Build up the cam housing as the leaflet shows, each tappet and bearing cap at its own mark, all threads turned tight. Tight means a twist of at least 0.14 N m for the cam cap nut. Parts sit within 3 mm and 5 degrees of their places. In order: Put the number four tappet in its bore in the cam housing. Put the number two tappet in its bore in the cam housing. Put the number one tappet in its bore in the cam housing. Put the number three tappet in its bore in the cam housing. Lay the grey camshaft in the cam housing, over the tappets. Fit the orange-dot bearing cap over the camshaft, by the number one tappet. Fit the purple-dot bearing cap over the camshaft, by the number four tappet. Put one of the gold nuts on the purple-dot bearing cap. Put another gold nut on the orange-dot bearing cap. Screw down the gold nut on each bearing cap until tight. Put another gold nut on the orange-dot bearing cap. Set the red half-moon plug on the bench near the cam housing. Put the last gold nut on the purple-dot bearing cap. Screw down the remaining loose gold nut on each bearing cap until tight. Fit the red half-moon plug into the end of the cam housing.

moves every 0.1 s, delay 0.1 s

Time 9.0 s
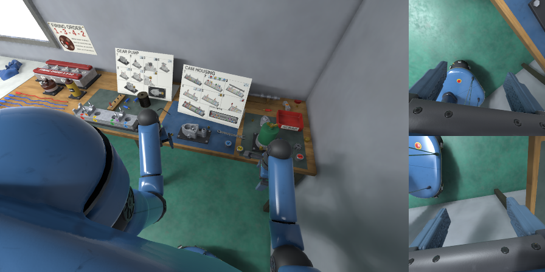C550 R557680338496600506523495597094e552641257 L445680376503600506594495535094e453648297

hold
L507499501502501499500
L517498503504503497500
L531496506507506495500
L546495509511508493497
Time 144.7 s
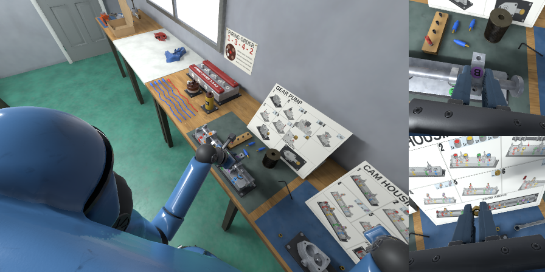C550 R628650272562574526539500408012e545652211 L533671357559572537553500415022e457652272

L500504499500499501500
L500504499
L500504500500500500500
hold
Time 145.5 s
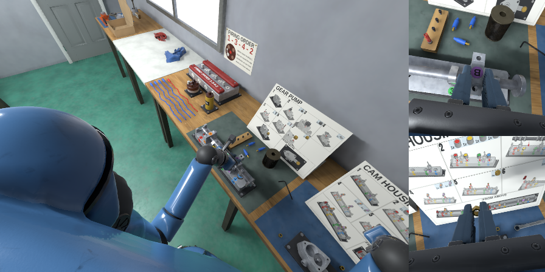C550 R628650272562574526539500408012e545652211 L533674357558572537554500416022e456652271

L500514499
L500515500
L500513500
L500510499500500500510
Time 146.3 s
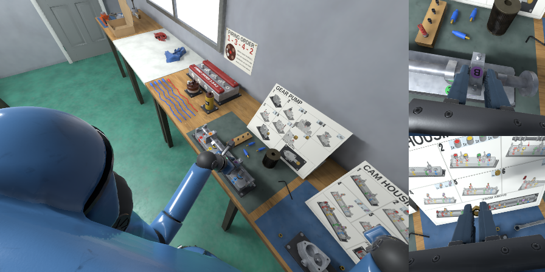C550 R628650272562574526539500408012e545652211 L534682357558572537554500416029e455652269

hold
hold
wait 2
L500491499
L501481499501501500500
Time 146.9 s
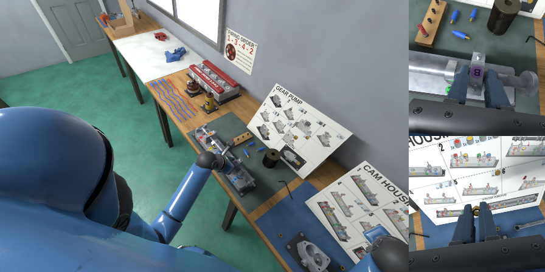C550 R628650272562574526539500408012e545652211 L534680357558572537554500416029e456652270

L505476494503504503500
L510475487505508507500
L520479475506513510500
L529486463505517512500
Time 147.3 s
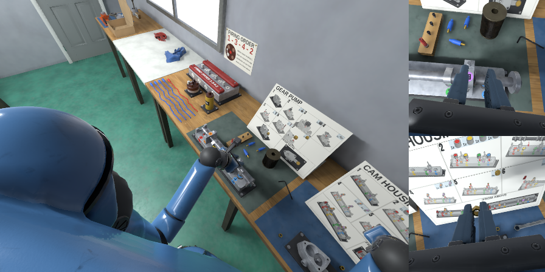C550 R629650272562574526539500408012e545652211 L538670351556575535542511410029e457652272

L533495454502519512500
L535501450499520512500
L534507448497520512500
L533510448497520512500
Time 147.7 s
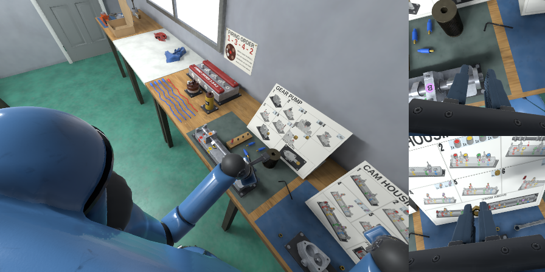C550 R628650272562574526539500408012e545652212 L553670329549585520512517402029e463652276

L532512448496519513500
L531514447496519513500
L529517447496518514500
L526520449496517516500
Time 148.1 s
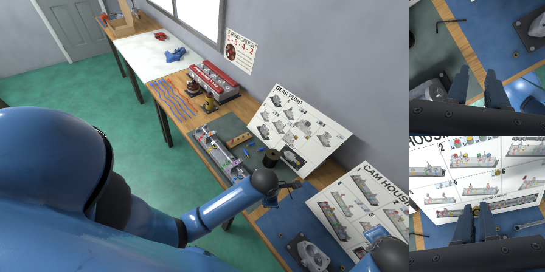C550 R628650272562574526539500408012e545652211 L566676306534594504480512403029e476650278

L523525452497517518500
L519529458498515519500
L512531471501512517500
L505531484502508513500
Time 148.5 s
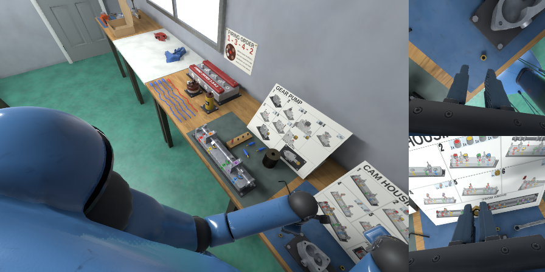C550 R628650272562574526539500408012e545652212 L574689288507600499457502410029e492644276

L501525493501504507500
L500517499
L499509501
hold
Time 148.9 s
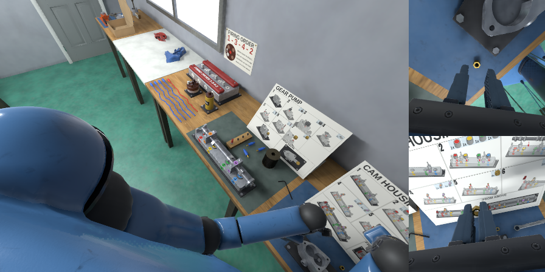C550 R628650272562574526539500408012e545652211 L575697286500600500454500411029e496643276

hold
hold
L500501500500503500500
L500503500501506500496
